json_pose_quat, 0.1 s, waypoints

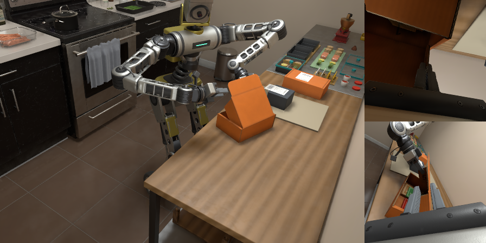R 438 -139 1056, 6 98 -18, 63 10 77, 23. L 457 105 982, 92 3 -39, -5 100 -5, 2. Base. Camera 1255 -1028 1684, -64 53 -56, 60 80 7
{"right": {"position": [0.438, -0.139, 1.056], "rotation": [0.192, -0.272, -0.717, -0.612], "gripper": 0.023}, "left": {"position": [0.457, 0.105, 0.982], "rotation": [0.554, -0.035, 0.832, -0.005], "gripper": 0.002}, "base": [0.000, 0.000, 0.000]}

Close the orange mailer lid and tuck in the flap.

{"right": {"position": [0.439, -0.117, 1.057], "rotation": [0.282, -0.283, -0.649, -0.647]}, "left": {"position": [0.457, 0.104, 0.981], "rotation": [0.553, -0.035, 0.832, -0.007], "gripper": 0.000}}
